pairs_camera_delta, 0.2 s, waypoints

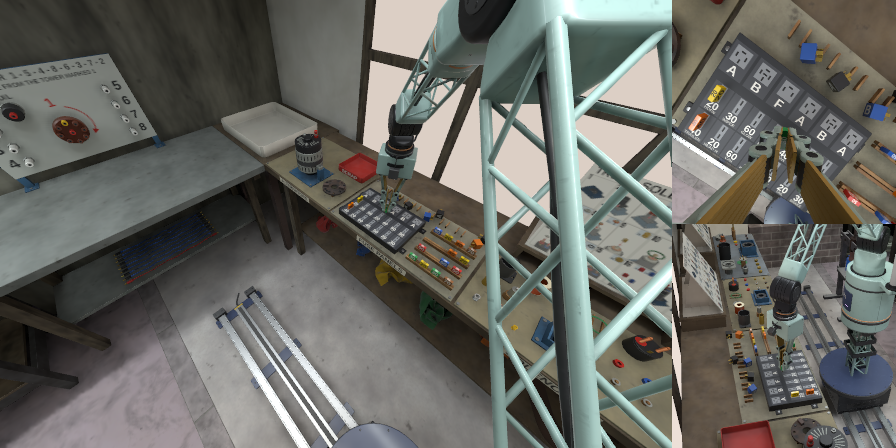R 205 -74 926, 1 68 74, 95 22 -21, 7. Base. Camera 711, 0 -67 -74

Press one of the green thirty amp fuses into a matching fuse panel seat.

position x=-65 y=-37 z=+37 rotation rx=+0.8 ry=+17.0 rz=+19.6 grip=-7 | base forward=+0 left=-1 turn_left=+0.0
